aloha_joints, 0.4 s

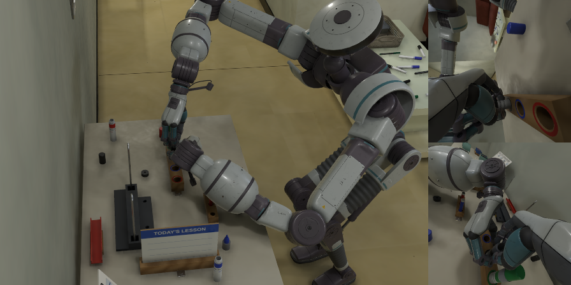R joints 147 52 -110 115 -96 47 -153, 726 -115 122, 1 0 -100, 76 64 1, 20, tips 22 36 153, 34 77 154, 9 77 155. L joints 89 23 -46 94 106 -78 -119, 728 -110 71, 34 -74 -58, 91 42 0, 17, tips 21 -40 153, 33 -78 154, 9 -76 154. Torso joints 287. Base. Camera 1307 1384 1384, -35 -70 -62, -91 41 4
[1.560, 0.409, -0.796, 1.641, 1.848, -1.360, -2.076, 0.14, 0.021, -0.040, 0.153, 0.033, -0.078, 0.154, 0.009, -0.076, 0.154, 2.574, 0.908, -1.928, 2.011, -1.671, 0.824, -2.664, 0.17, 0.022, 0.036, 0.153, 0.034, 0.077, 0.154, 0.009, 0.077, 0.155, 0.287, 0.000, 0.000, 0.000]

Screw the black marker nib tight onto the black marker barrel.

[1.559, 0.410, -0.795, 1.640, 1.849, -1.359, -2.079, 0.01, 0.022, -0.054, 0.149, 0.032, -0.071, 0.152, 0.009, -0.069, 0.152, 2.532, 0.884, -1.864, 2.082, -1.944, 1.035, -2.132, 0.02, 0.023, 0.047, 0.150, 0.033, 0.073, 0.153, 0.008, 0.070, 0.153, 0.287, 0.000, 0.000, 0.000]
